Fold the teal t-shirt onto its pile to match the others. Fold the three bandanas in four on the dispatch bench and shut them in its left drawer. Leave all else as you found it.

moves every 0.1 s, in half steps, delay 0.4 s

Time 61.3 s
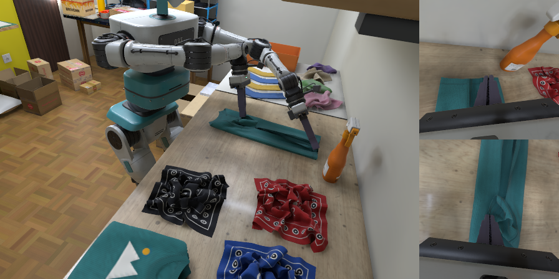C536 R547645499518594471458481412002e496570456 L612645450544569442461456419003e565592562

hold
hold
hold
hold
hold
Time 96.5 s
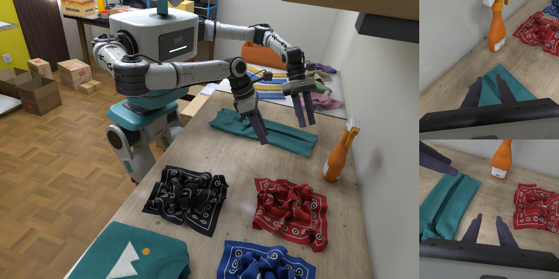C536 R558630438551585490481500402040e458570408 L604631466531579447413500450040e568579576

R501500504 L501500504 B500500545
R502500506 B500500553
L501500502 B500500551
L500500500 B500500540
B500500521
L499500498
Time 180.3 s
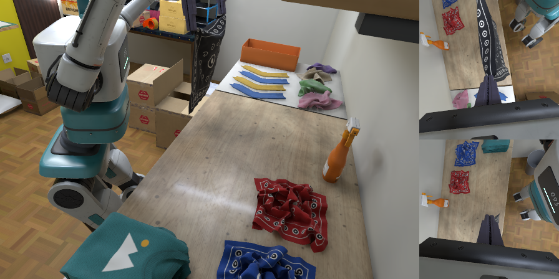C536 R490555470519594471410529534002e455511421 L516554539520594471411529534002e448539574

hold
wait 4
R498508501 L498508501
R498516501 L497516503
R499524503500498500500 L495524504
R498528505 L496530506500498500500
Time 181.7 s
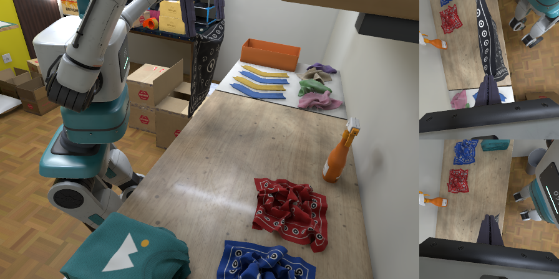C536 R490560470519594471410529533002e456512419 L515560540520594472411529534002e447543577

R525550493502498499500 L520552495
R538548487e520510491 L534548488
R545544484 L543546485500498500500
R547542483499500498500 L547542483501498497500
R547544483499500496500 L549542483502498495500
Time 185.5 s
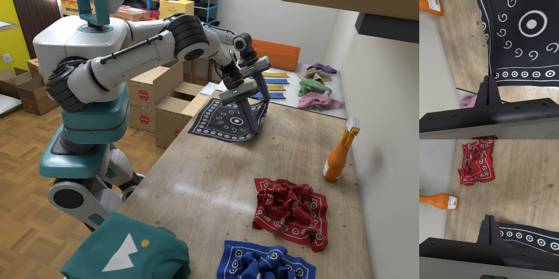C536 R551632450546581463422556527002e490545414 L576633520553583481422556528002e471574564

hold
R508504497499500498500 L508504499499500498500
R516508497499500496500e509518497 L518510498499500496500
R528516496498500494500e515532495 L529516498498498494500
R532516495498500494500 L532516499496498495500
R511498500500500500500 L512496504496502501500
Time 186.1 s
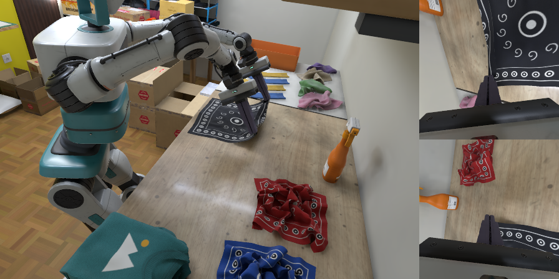C536 R551632450546581463422557527002e490545414 L576632520553583481422556528002e471574564

R482474510503500508500 L483472512496504508500
R463456515506500511500 L464456517496504514500
R455452516505500515500 L456454520496506518500
R451456517506500517500 L452456521497506520500
R446464521506502517500 L447460523497506520500
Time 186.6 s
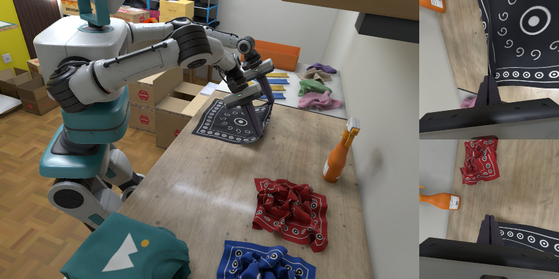C536 R555633449547580462423558527002e492550413 L580634520554582479423558526002e474577560

R440470523504502518500 L440468523495506521500
R437480524505500520500 L437478526495506523500e483480519
R437492524507500521500 L437492526498506524500
R436506523507500521500 L437504526500504523500
R438522522508500523500 L438520524504502524500
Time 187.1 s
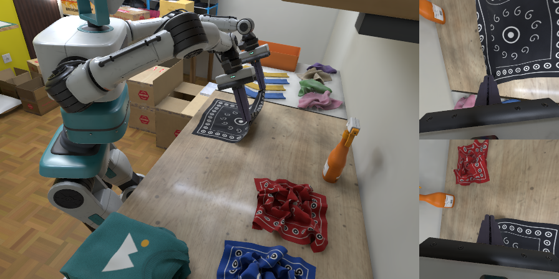C536 R542622454535588467416545530002e490543410 L567622526538588473416545529002e470571565

R440534521508500523500 L438534524506500523500
R441540519508500523500 L440542521508500523500
R442544521507500521500 L442544521508500523500
R447546519507500519500 L447546519507500521500e494506508
R455548516507500519500 L453550517507500519500e498506505
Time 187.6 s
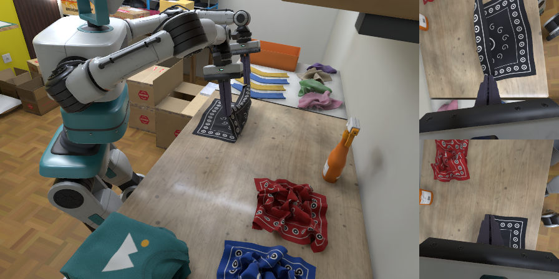C536 R523624461516595474408524532002e490544409 L548624534516595473408525532002e466569571

R462544513506500517500 L460544514505500515500
R468536511505500513500 L468536511505500513500
R475526509503500509500 L477526508503500509500
R483518506502500506500 L483520506503500508500
R492510503501500504500e501500502 L491510503
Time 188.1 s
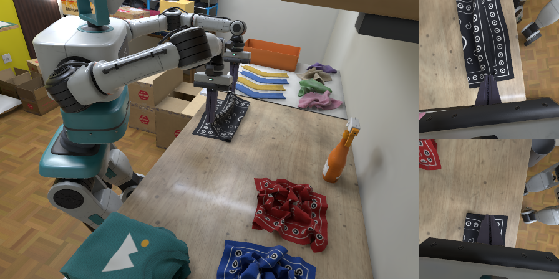C536 R510635466500598479406507533002e493550409 L536636538500598479406507533002e464571574

hold
hold
hold
hold
hold
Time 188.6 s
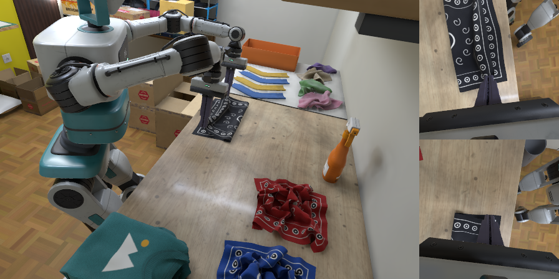C536 R505641467493598481406500533002e494554409 L531641540494598481405500533002e463573574

hold
R496506501 L496506501
R492514503 L491514503
R489520504 L484520508
R489522504 L480524509
R489524504 L481524507
R489526504502500499500 L484524508
R490522501 L486520507
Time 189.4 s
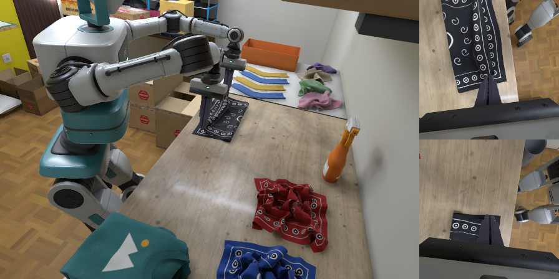C536 R504643468493598481406500533002e495555410 L529643540494598481405500533002e462574576

R494516500 L489516504
R496510501 L494508502
L498504501
hold
hold
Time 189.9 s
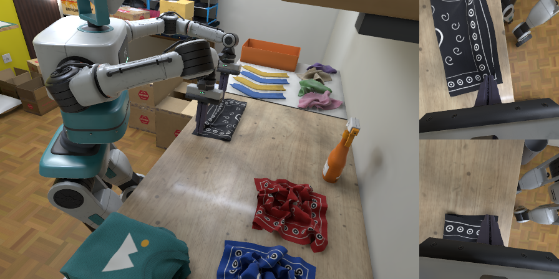C536 R502649469494598482406500533002e495557411 L525649542494598481405500533002e459576579

hold
hold
R502500499500500500534 L500500500500500500534
hold
hold
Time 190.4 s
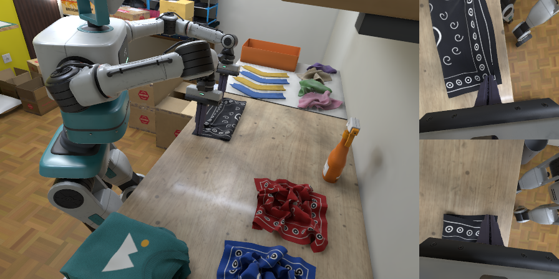C536 R501650469494598482406500533002e495557411 L524650542494598481405500533002e458577580

hold
hold
hold
hold
hold
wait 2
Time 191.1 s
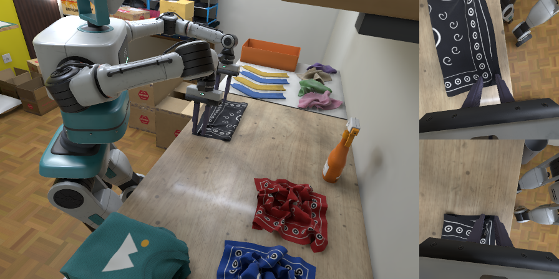C536 R501650469494598482406500533036e495557411 L524650542494598481405500533036e458577580

R496490499 L498482501
R493478498498500501500 L494464502501502502500
R490468497 L489450500
R490466495 L486446496
R490462491 L485440493e489470506
R493462487 L483442489
R493468487 L486450490500500500500
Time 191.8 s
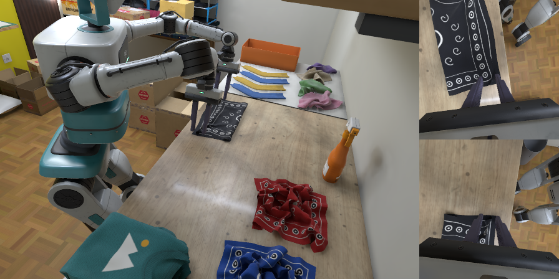C536 R501647468494598481406500533036e495556411 L524646542493598481406500533036e458576580

R495476491 L489462493
R496486495 L494478496
R499496498
hold
hold
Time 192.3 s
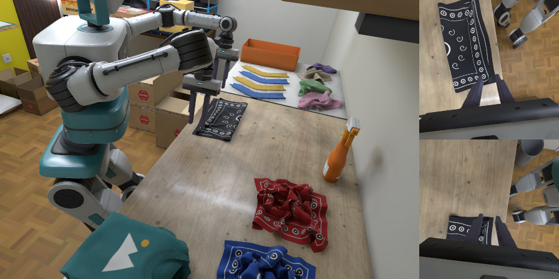C536 R498637466494598481406500533036e493550406 L520630540493598482406500533036e455569582

R500500500
hold
B500500505
B500500519
L499500503 B500500537
R499500503 L498500505 B500500551
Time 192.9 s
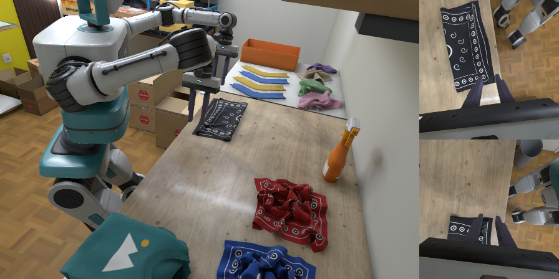C536 R498636465493598481406500533036e493550406 L519628540493598481406500533036e455568582

B500500555
B500500549
B500500535
B500500517
R501500497 L503500497
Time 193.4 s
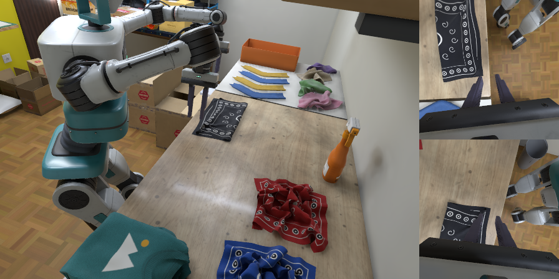C536 R497636477496598480402500521036e498550416 L509628554495598481402500522036e443568586

hold
hold
hold
R505500502501496502504 L502500493500496500504
R511500502503490501500 L505502483497490499500
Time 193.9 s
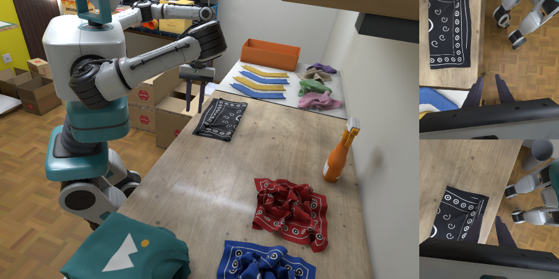C536 R495636485497598480401500513036e502550427 L500628563497598480401500513036e428568590

R518502504505484502500 L507504476497484499500
R524502508506480504500 L509504471497478497500
R529500511508474504500 L511506460495474498500
R534500513508468504500 L513506453494468496500
R539502514508466506500 L514506450494466496500
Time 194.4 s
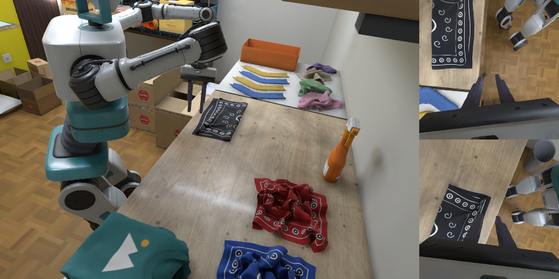C536 R497636485498598481400499508036e503550426 L501628560498598479400500508036e429568590

R541502513509466507500 L516506450494464496500
R541502513510464505500 L516508448492464496500e505494496
R539500514510464505500 L516508448492464496500
R539500514510464505500 L516506448494464496500
R541502513510464505500 L516508450494464496500
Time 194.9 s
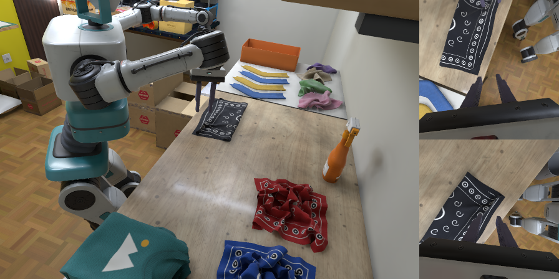C536 R507636489496599488403494477040e505555423 L505630547509597476403504477040e429570590

R541502513510464505500 L514508450492464496500
R539502514508464506500 L514506450492464496500
R539500514509464507500 L514506450494464496500
R538500512511464507500 L516508450494464496500
R538502512510464505500 L516508450492464496500
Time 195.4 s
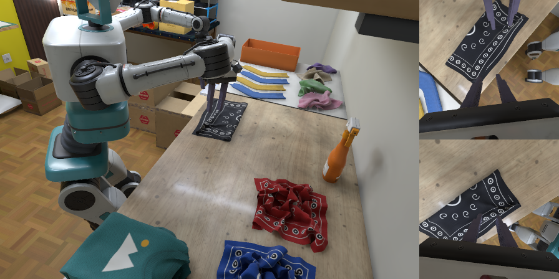C536 R518637493494600496417493445040e507561422 L509632533521595476416505445040e431569589

R539502514510464505500 L514508450492462496500e527488480
R539502514510464505500 L514506450494462496500
R538500512510464505500 L514506450494464496500
R536500513510466505500 L515506452492466496500
R534502511508468504500 L513508457492468496500
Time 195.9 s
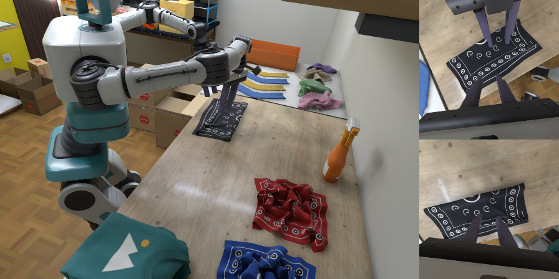C536 R528637496488599502441494420040e507567426 L513634520533592480440503420040e437567585

R527512510505474502500 L510516467495474498500
R519522506504482501500 L505524479497482499500
R511528502 L503530490
R504528501 L501530496
R500518500500500500500 L500518500
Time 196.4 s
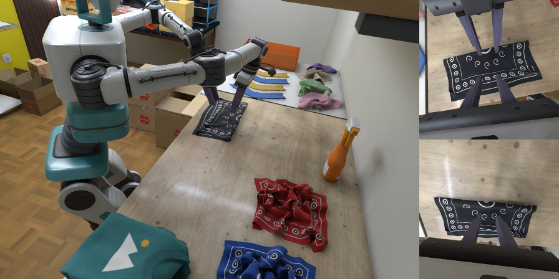C536 R537637499482598505466499406040e506571433 L517636508541590485465501406040e444566579

hold
R500500500
hold
R500502500 L500502500500498500500
R501510502500498500500 L502510499500496500500
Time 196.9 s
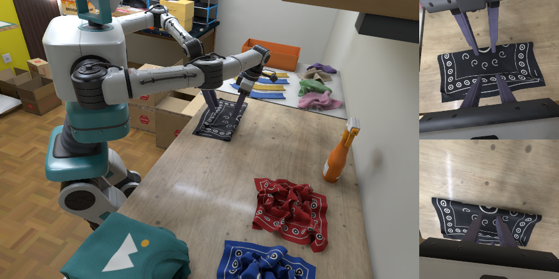C536 R539643500481598506471500404040e505575437 L518643506542590487470500404040e448569576

R503520503500496500500 L502520499500496500500e506500494
R504524505500496500500 L502524499500494500500e508506493
R504524505500496500500 L502522499500494500500e508510493
L500516500
R500506500
hold
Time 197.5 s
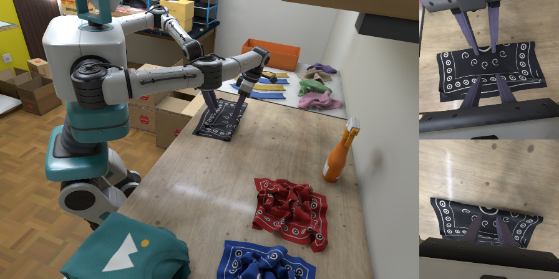C536 R539645500481598505472500404040e504576438 L518645506542590488472500404040e449569576

hold
hold
R500502500 L500502500
R498506501 L502506499
R498508501 L503508501
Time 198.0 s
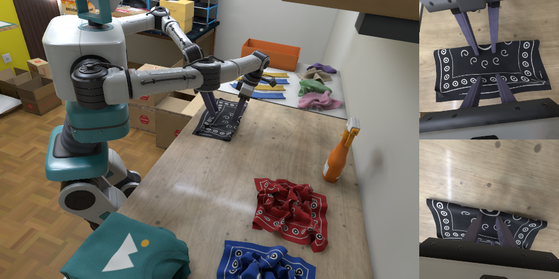C536 R539649501481598505474500403040e503578440 L518648506542590489475500403040e449571575

R498508501 L502506499
R496508501 L502504499
R496508501 L502506499
R498510501 L502506499
R498510501500498500500 L502506499
hold
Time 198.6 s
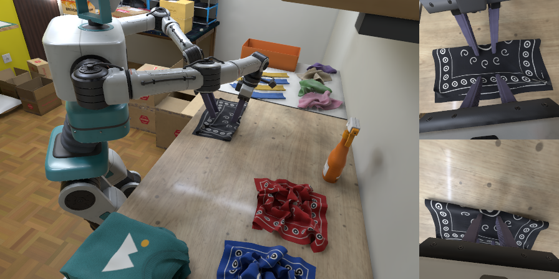C536 R539650501481598505474500403040e504579440 L518649506542590489475500403040e450572575

hold
R498510501501500502491 L502506499500500500491
hold
hold
hold
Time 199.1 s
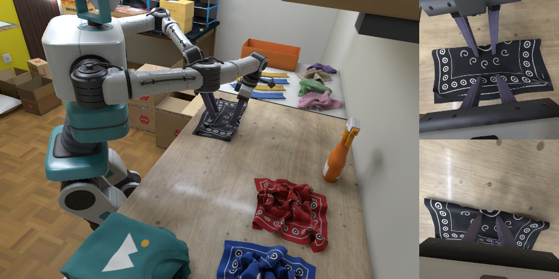C536 R539651501482598505474500403040e504579440 L519650506543590489475500403040e450572575

R498510501500500500491 L501508502501500502491
hold
R498510501501500502491 L501508502499500503491
hold
R500510500501500502494 L501508502500498500494
hold
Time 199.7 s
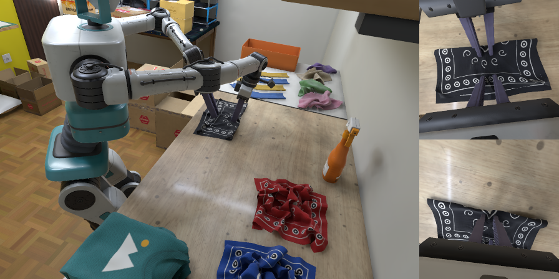C536 R539651501482598505474500403023e504579440 L519650506543590489475500403022e450572574

R500510500500500500496 L500510500501500502497
hold
R502510499500500500497 L498510501501500502497
hold
hold
